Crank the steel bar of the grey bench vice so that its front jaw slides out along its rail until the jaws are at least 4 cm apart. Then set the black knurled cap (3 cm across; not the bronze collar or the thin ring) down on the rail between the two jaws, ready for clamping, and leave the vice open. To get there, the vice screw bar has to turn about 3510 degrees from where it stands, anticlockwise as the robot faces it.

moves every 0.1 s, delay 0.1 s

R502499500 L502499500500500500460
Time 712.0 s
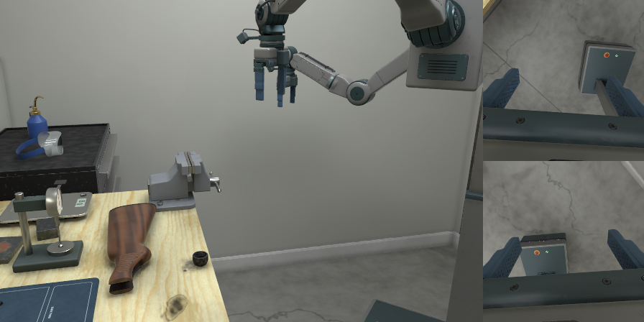C517 R555584730500600500554500584110e626563685 L524546544500600500554500584110e566453473

L498505499501499505460
L491516498503496512460
L485525498505494518500
R501498499 L482529497506493521460
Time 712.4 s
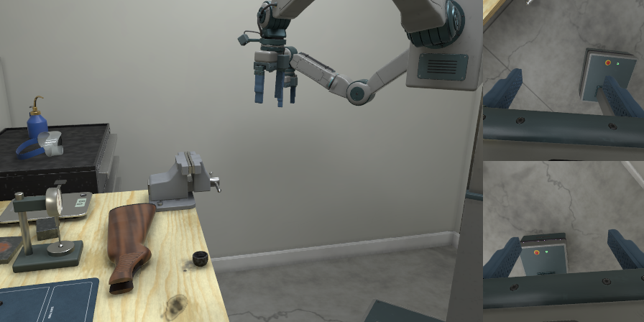C517 R555584730500600500554500584110e626563685 L522549544492600502552502586092e566458470

L480529498506493522460
L480528501506493522460
L481527502505492522460
L482526503504492522476e512572491
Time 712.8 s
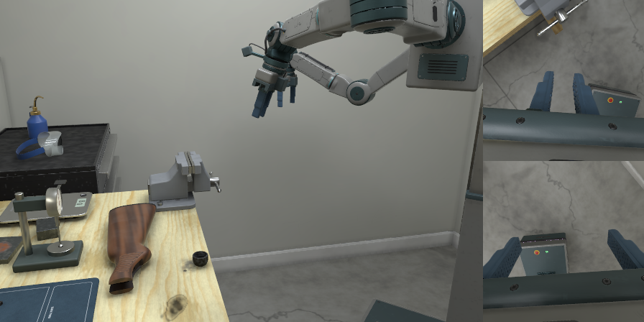C517 R555583729500600500554500584110e626563685 L514560544467594508543507590015e567489458

L483525503504492523500e519588496
L484525503505492523500
L485524502505491522500
L486524502505491522500
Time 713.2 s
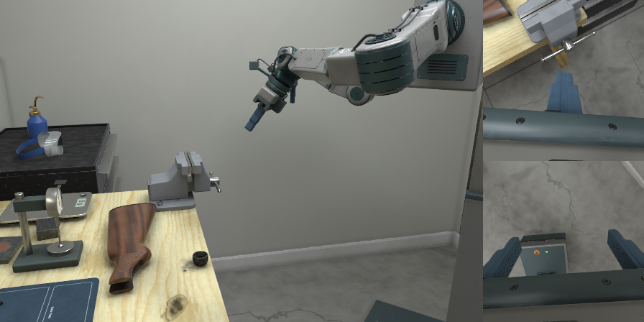C517 R555584730500600500554500584110e626563685 L508570546442581509531511594000e573517457

L486523503504491522500
L487522505504491522500
L488521506503490522500
L489521506503490522500
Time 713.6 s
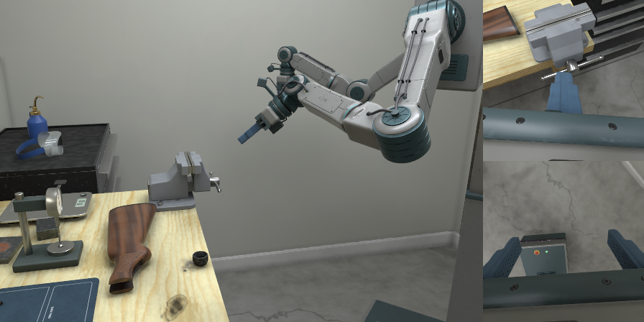C517 R555584730500600500554500584110e626563685 L502579547423563506518512598000e587551464

L490521506503490522500
L491521505503490522500
L492520506503490521500
L492520507502490521500
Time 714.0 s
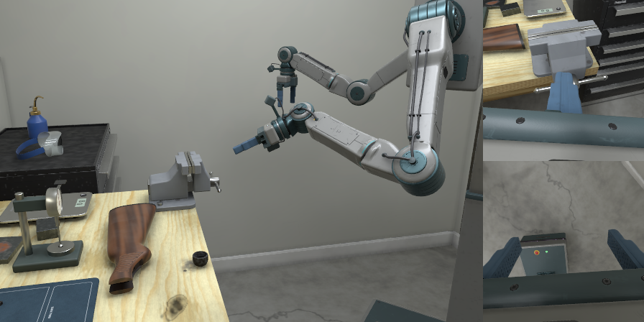C517 R555584730500600500554500584110e626563685 L498586549409541498502510600000e605577480

L492520509502490521500
L493520510502489522500
L495521511502489522500
L496521512502490521500
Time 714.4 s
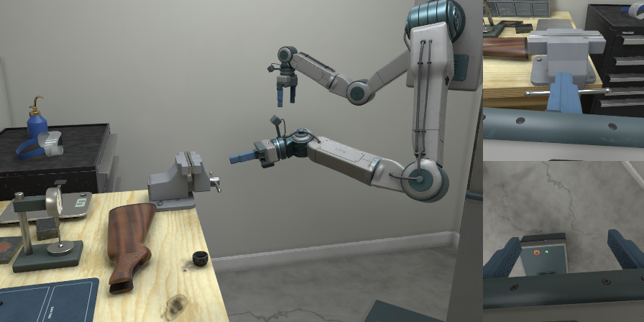C517 R555584730500600500554500584110e626563685 L495594552402518487487505599000e618591500

L497516511501493517500
L499508507
hold
hold
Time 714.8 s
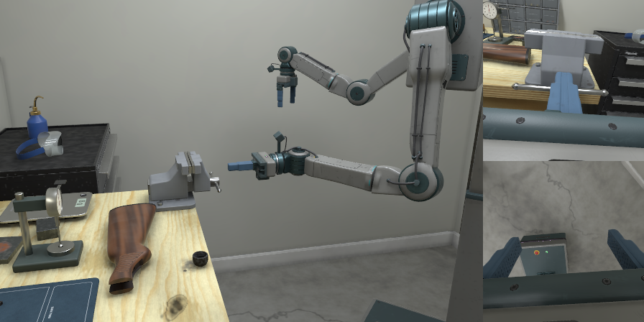C517 R555584730500600500554500584110e626563685 L494600556402500479479500598000e623597515

hold
hold
hold
hold
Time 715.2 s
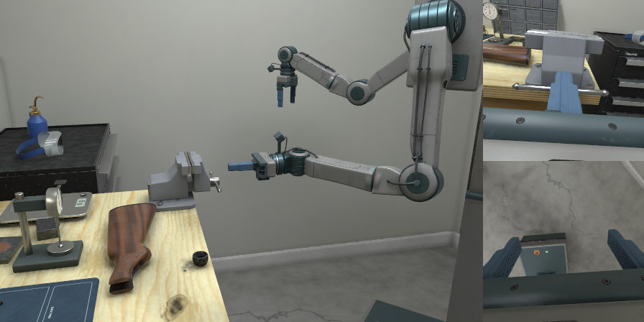C517 R555584730500600500554500584110e626563685 L494600555402500479479500598000e623597516

L502497500
hold
hold
hold
